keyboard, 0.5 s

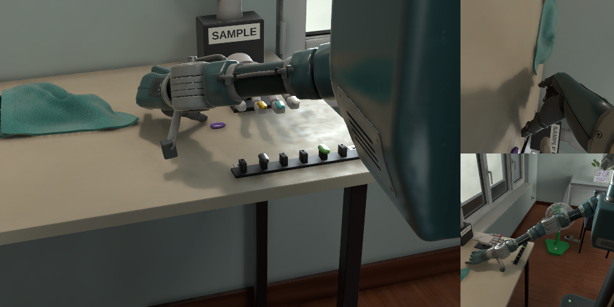R -117 513 1176, 24 59 77, -92 -11 38, 70, tips 15 -12 123, 16 102 125, 7 43 74, -9 40 67, -21 39 60. Base. Camera 534, -1 46 89, 100 2 0

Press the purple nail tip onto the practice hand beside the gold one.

> d20 r4 w1 k14 q4 j8 x1
